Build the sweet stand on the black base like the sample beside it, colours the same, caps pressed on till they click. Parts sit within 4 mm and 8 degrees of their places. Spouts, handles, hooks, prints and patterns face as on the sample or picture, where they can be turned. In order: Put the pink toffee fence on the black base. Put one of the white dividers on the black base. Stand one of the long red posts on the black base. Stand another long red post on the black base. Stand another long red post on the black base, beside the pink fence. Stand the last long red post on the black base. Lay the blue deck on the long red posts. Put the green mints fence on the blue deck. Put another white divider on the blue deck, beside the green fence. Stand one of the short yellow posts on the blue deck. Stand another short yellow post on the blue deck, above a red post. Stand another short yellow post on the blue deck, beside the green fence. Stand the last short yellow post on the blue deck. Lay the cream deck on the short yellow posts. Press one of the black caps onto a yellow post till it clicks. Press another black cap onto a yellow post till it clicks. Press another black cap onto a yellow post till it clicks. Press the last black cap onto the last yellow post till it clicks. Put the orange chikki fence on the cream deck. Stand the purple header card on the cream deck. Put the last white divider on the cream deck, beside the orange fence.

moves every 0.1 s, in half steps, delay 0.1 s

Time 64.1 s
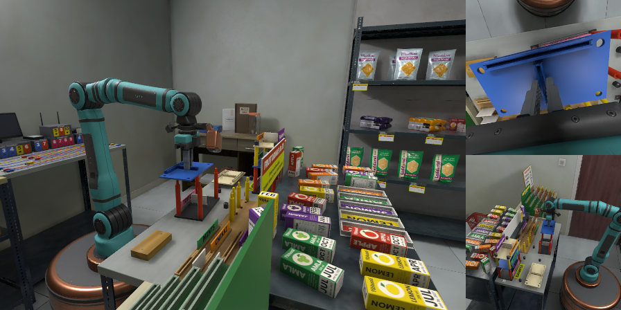C513 R459564476500600500528500596012

R530522584
R520526557
R508520529
R503510512
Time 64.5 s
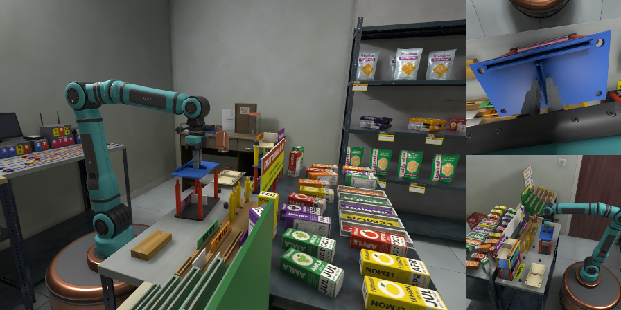C513 R465568490499600499527501596012

hold
hold
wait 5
R498506500
R498514500
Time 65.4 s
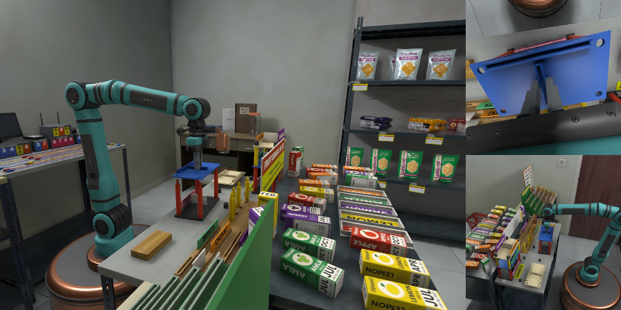C513 R465569490500600500527500596012

R498522500
R496524500
R498528500
R498530500
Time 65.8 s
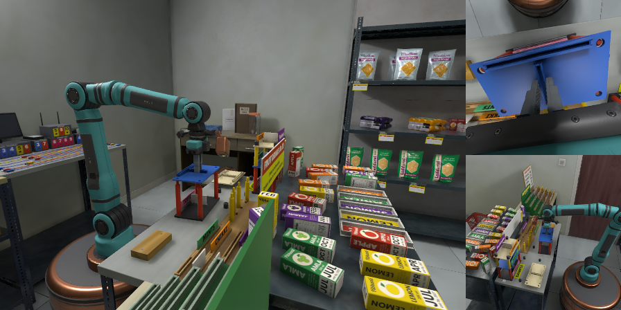C513 R465572490500600500527500596012

R498522502
hold
hold
hold
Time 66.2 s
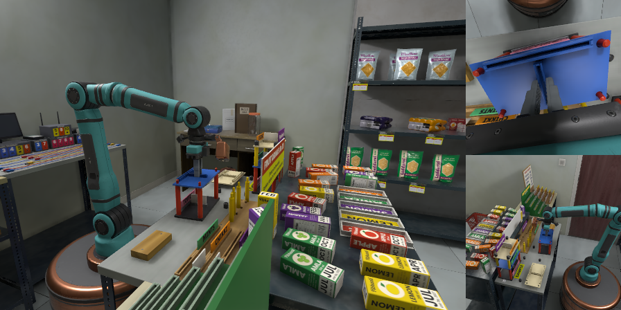C513 R465576490500600500527500596012

R498500500500500500517
hold
hold
hold
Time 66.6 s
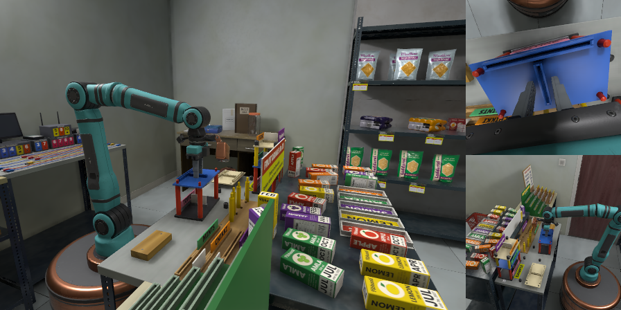C513 R465577490500600500527500596029

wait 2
R498474500500502500500
R500452496500506500500
R505440480500518498500
R509444461500532500500
R516460443500542500500
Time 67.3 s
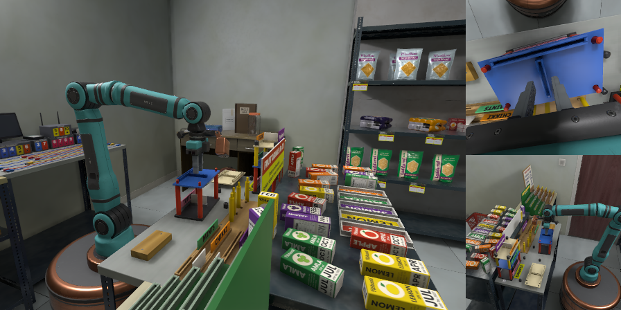C513 R465571489500600500530500595029

R519478434500546500500
R519494430500548500500
R519500428500550500500
R519506428500550500500
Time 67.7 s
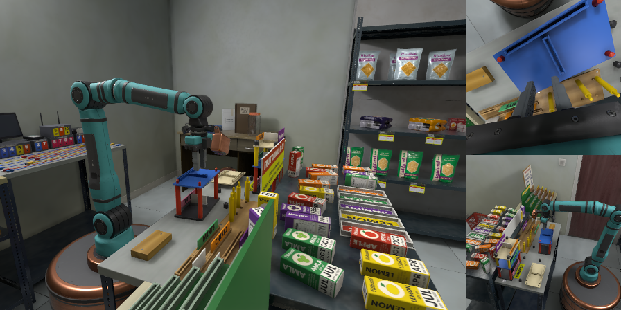C513 R469566478500600500554500584029

R519508428498548500500
R519510428498548500500
R519512428498548500495
R519512428498548500500
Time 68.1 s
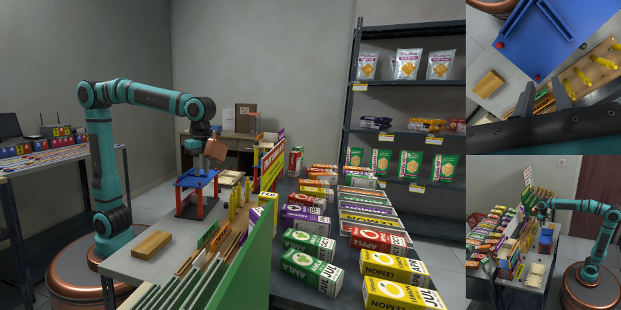C513 R472567466500600501577500564029

R519512428500548500500
R519512430500548500500
R519516430500548500500
R517522433498548500500
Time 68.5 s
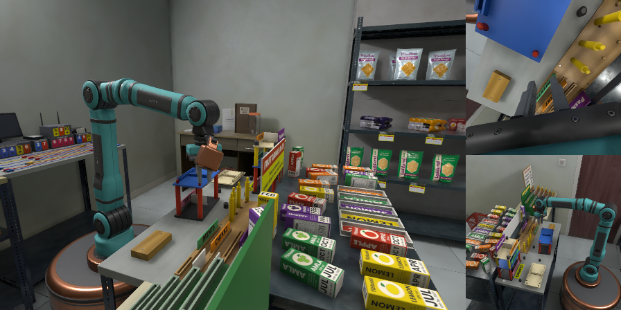C513 R476570453500600501592500539024

R517528435498548500500
R515536439498548500500
R514544445500548500500
R511552453500548500500
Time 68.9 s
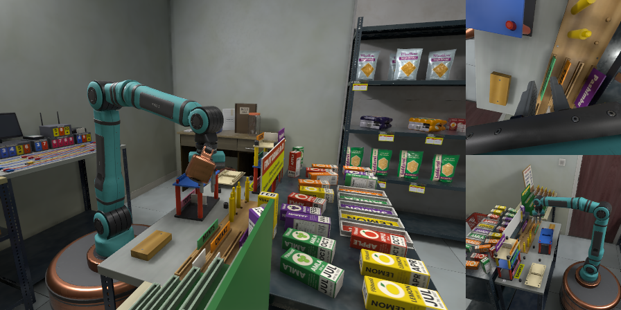C513 R479576440500600500600500506024

R509558461498548500500
R506564471498548500500
R505564480498544500500
R501558488500534500500
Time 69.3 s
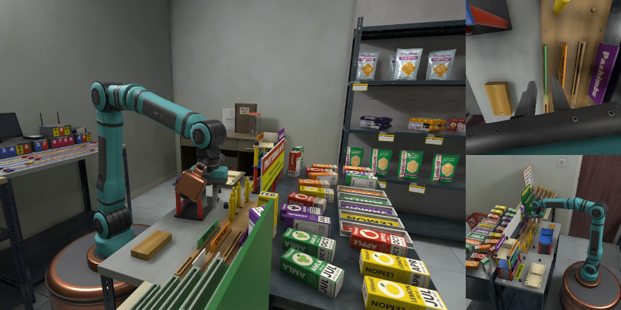C513 R481585434500600500598500481024

R500550494500524500500
R498532498
R498514500
hold
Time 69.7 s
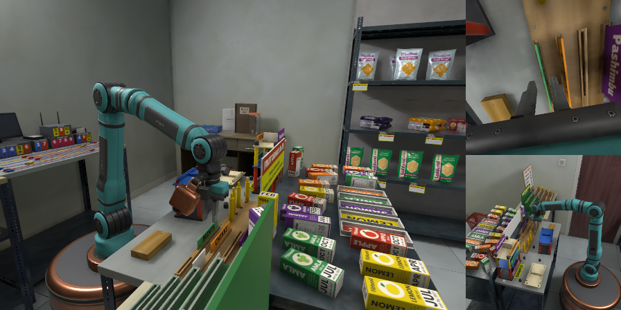C513 R481595432500600500593501464024

hold
hold
R498518500
R498540500
R498552500
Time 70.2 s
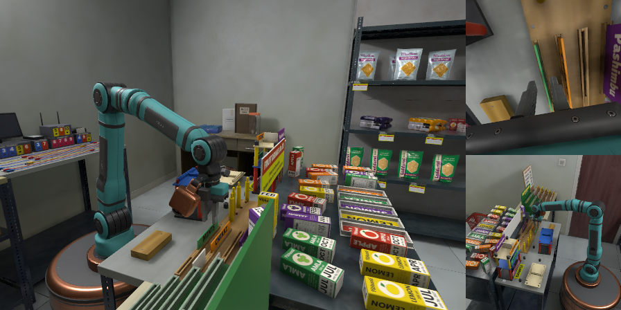C513 R481596432500600500593500464024

R500548500
R498530502
hold
hold
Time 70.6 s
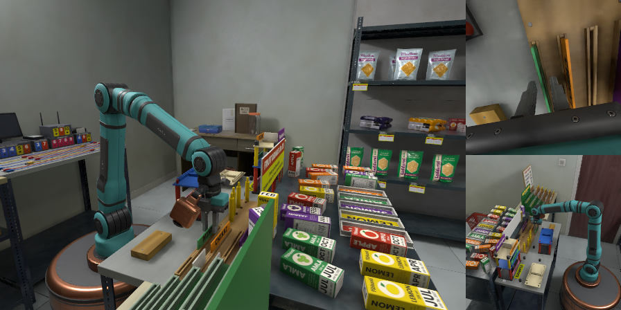C513 R482605432500600500593500464024

R498496500500500498476
hold
hold
hold
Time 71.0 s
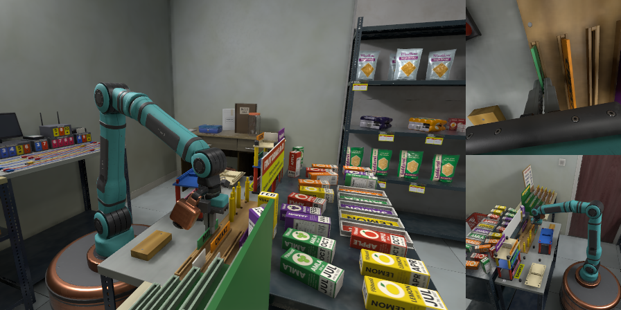C513 R482605432500600500593500464003

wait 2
R498476500
R498452500
R498420500
R498400502
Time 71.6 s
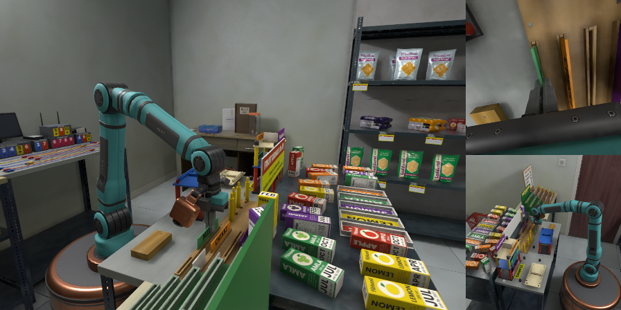C513 R482602432500600500593500464002

R496380506500498500500
R493370513500496500500
R482370533500494500500
R474382554
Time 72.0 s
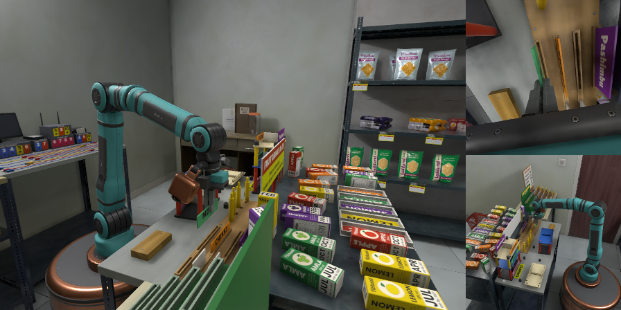C513 R481583433500600500594500465002

R460406583500496500500
R452432604500496500500
R447460618
R443478625502496500500
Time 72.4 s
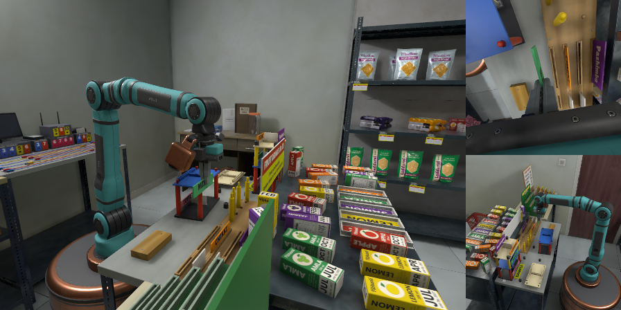C513 R476566445500600499595499467002

R443488625502496500500
R443492627502494502500
R441494627
R441496627502496500500
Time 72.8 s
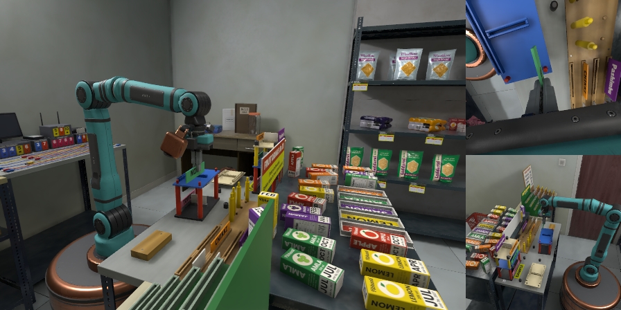C513 R467563467500600500595499470002

R443502623502496500500
R448508614502496500500
R461518589
R473524562502498500500
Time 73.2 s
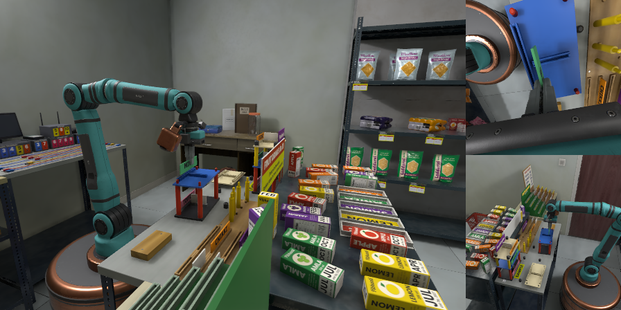C513 R457563488500600500596500472002

R484520533
hold
hold
hold
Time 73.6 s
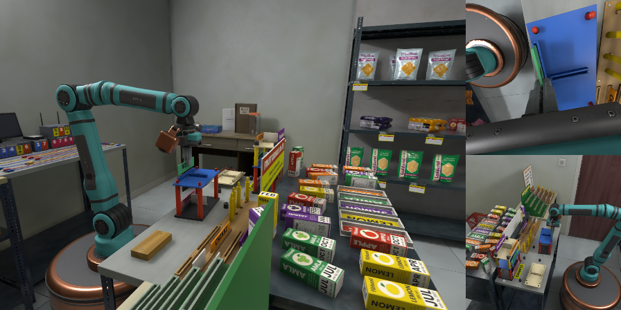C513 R454567496500600501596500473002

R498506500
R498512500498500500500
R498518500
R500518500
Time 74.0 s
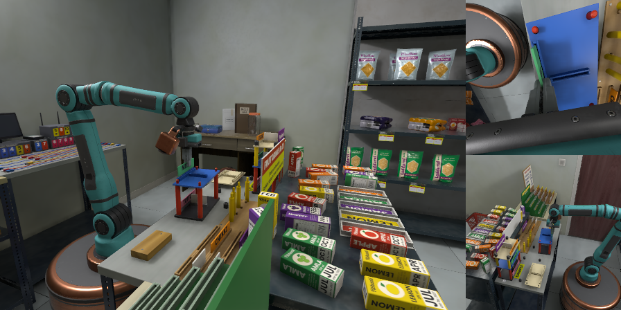C513 R454568496500600500596500473002

R500520502
R500520502
R498514502
hold
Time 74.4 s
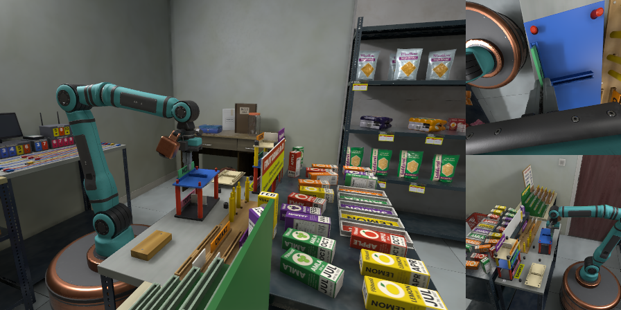C513 R454572496500600500596500473002

hold
hold
R498498500500500500517
hold
hold
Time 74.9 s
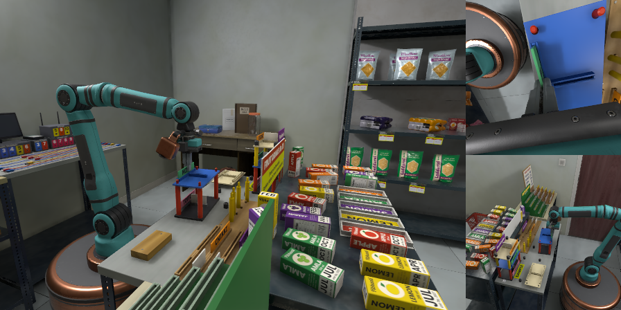C513 R454572496500600500596500473006

hold
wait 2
R498478502
R500456498
R504434478
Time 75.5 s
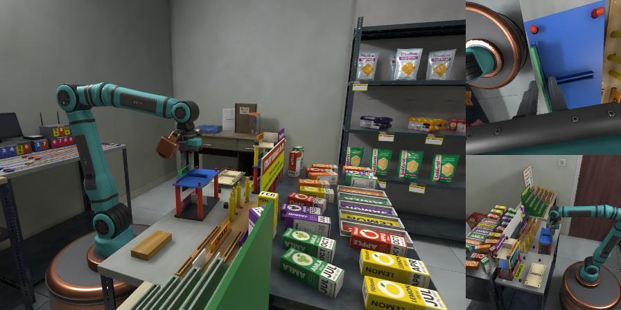C513 R454571496500600500596500473019

R510428451
R518452416500502500500
R524484394
R527514380500504500500
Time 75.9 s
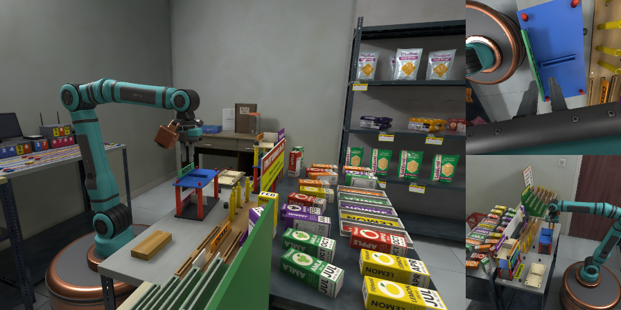C513 R456561486500600500596500472019

R529528376
R527534376498504500500
R527536376
R527536376498504500500
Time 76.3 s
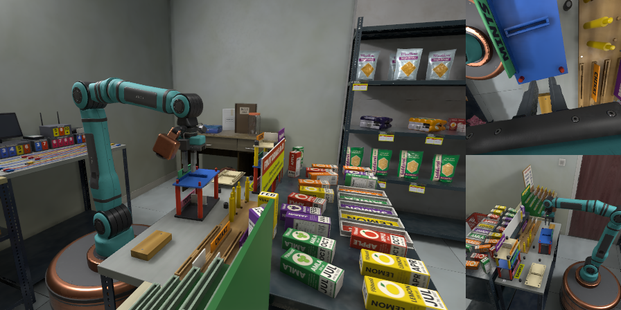C513 R461565465500600501596500471019

R527536376498504500504
R527538376
R527538376498504500500
R527538376
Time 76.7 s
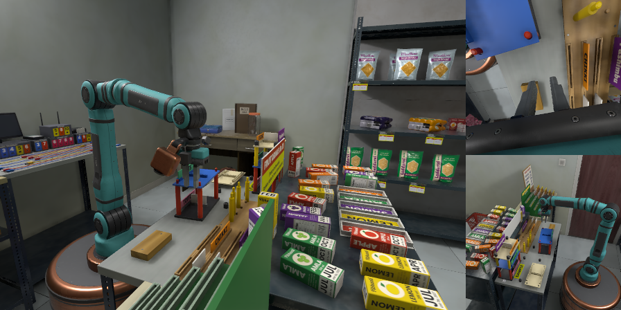C513 R466572443500600501595500469023

R527536376
R527536376498504498500
R529536376
R527538378498504500500
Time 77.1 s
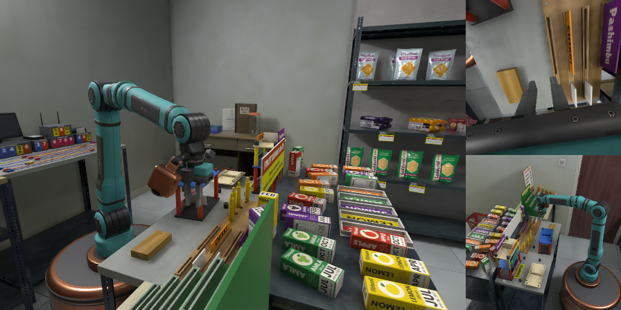C513 R471578421500600500594500467023

R527540380
R526542386500504500500
R524546396
R516544423
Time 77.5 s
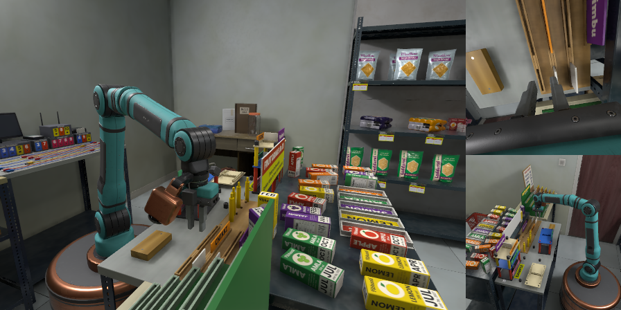C513 R475586400500600501594501465023

R510540449
R502524476
hold
hold
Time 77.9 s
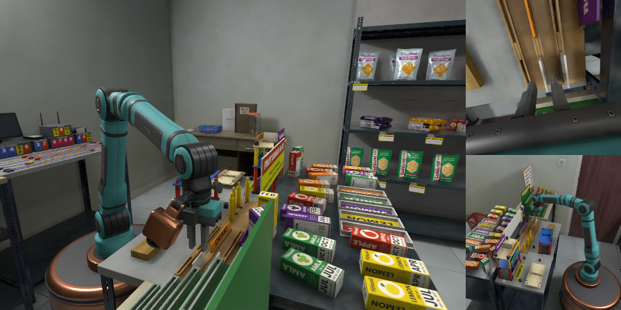C513 R477593391500600501593500464023

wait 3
R500498502
hold
hold
R498496502
hold
hold
R500520502
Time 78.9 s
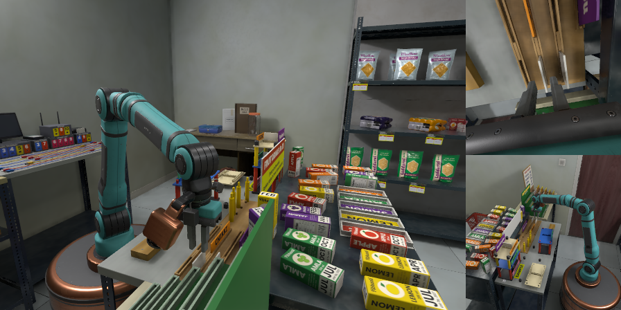C513 R477593391500600500593500464023

R500540502
R500554502
R498548500
R498530500
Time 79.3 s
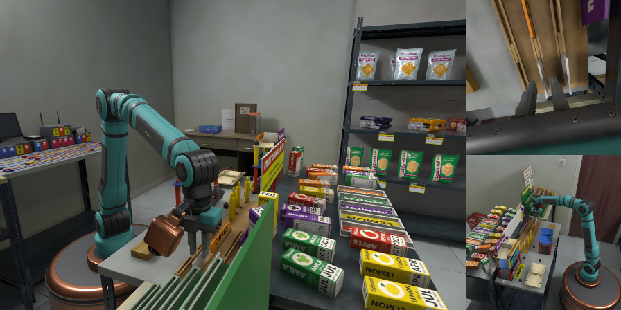C513 R478598391500600500593500464023

hold
hold
R498498502498502500477
hold
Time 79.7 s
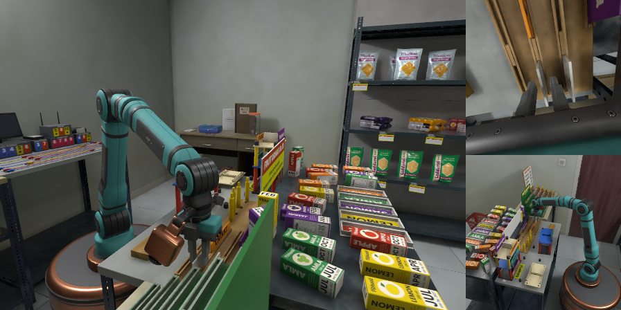C513 R478602391500600500593500464023

hold
hold
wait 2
R498476500
R498454502500498500500
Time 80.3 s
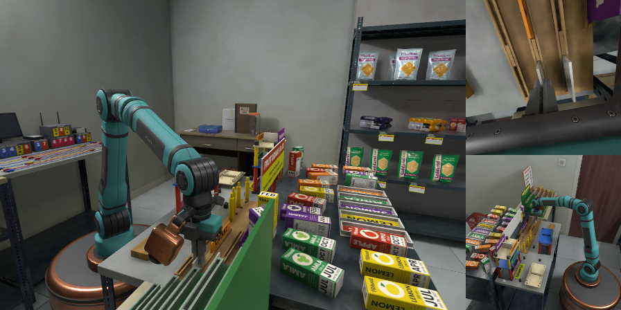C513 R478602392500600500593500464002

R497428514500490500500
R494416533500480500500
R490416555500468500500
R487422573500460500500
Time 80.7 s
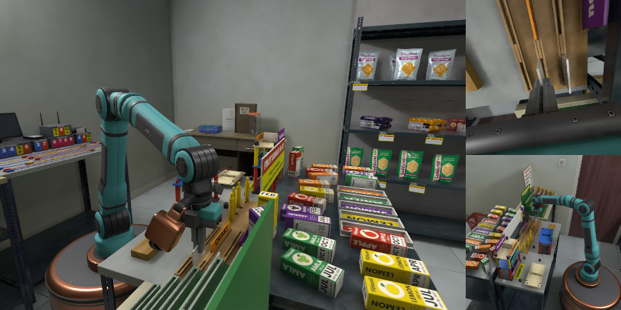C513 R477591395500600500596500471002

R486436587500456500500
R487446595502454500500
R485454599502454500500
R483458602502454500500
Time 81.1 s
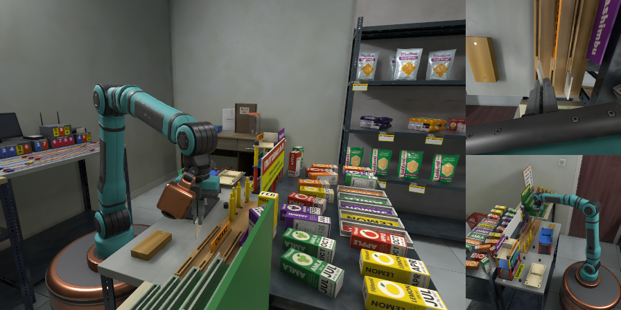C513 R476581407500600499600500493002

R483458602500454500500
R483458602500452498500
R485458601500452498500
R486458603502452500500
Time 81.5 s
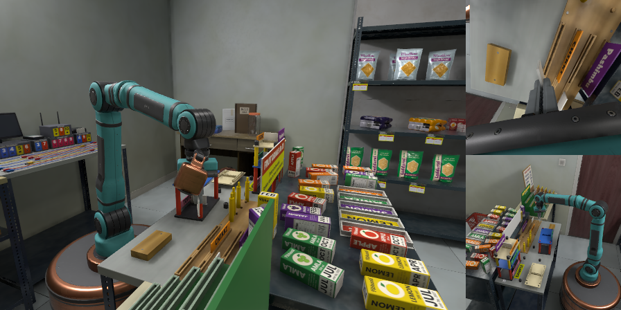C513 R473574425500600499598500522002

R483458602502454500500
R483460602502454500500
R483458602500454500500
R484458603500454500500
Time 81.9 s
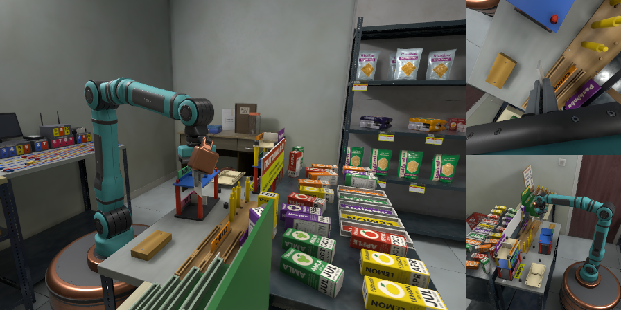C513 R471567443500600500587500549002

R485458601500454500500
R483458602502454500500
R483460602502454500500
R484462603502452500500
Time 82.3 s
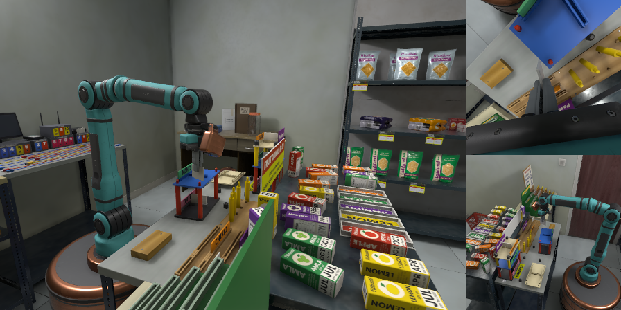C513 R469560460500600499570501571002

R484468603502452500500
R484480603502454500500
R485506595502456498500
R486532583502460498500
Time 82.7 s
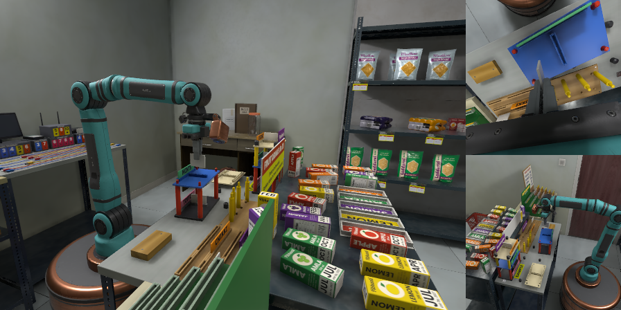C513 R467555478500600499547501588002

R490548557502470500500
R494550533500482500500
R497534512500492500500
hold
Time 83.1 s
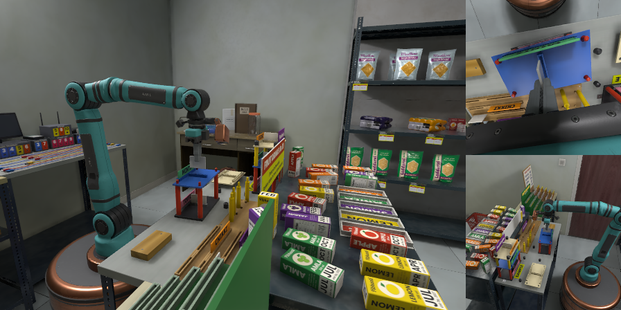C513 R465562490500600500528500596002

hold
hold
R498504500
R500512500
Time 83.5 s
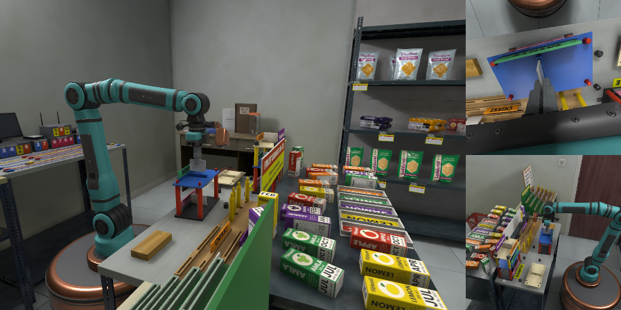C513 R465564490500600500527500596002

R500518500
R498518500
R498518502
R498518502
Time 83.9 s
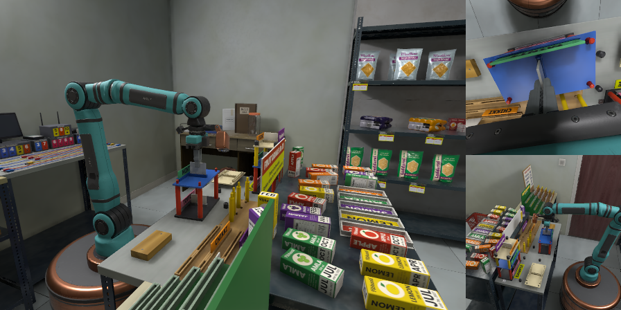C513 R465567490500600500527500596002

R498514502
hold
hold
hold
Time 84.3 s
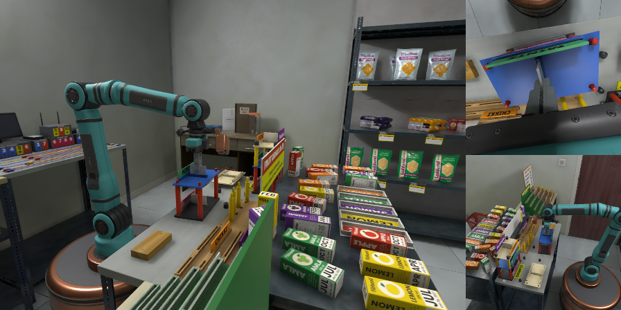C513 R465570490500600500527500596002

R498498500500500500517
hold
hold
hold
hold
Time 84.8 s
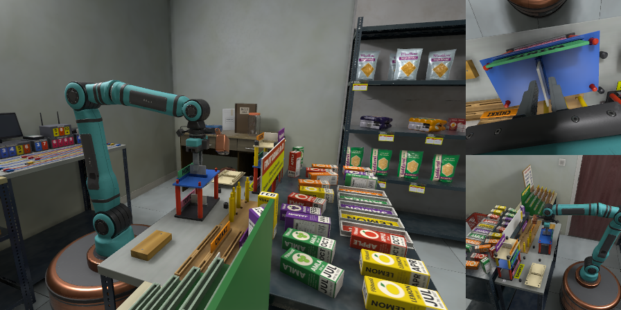C513 R465570490500600500527500596019

hold
R498478500
R502460500
R519450491500508498500
R543456481500520500500
R566478469500532500500
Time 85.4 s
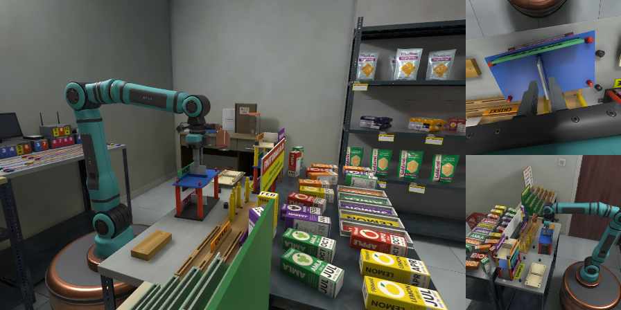C513 R466565490501600500528500596019

R580502464500538500523
R585520462500540500500
R585526462500542500500
R583532462500542500500
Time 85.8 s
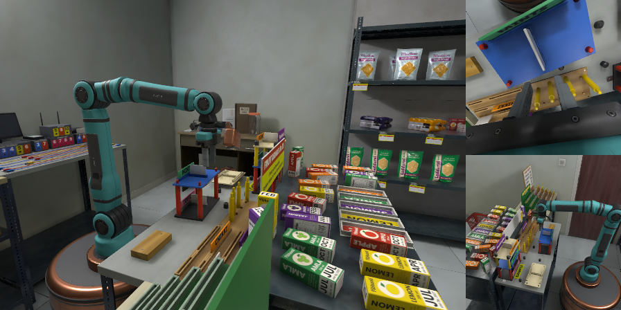C513 R479563483500600500547500588042

R581534462500542500500
R576538464500540500500
R568540469500538500500
R548538476500528498500
